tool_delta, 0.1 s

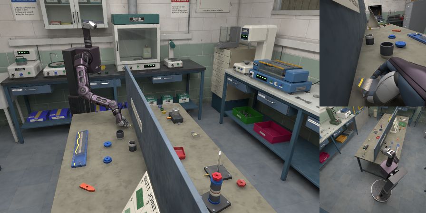R -251 794 1468, 69 72 -9, -13 0 -99, 14, tips 13 21 104, 13 57 105, 6 37 56, -8 34 51, -17 33 46. Base. Camera 812, 0 40 92, 100 1 0

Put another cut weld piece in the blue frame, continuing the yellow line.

R497500497500500500487t501516496i502484495m500500498r500500498l500500498 B500500500
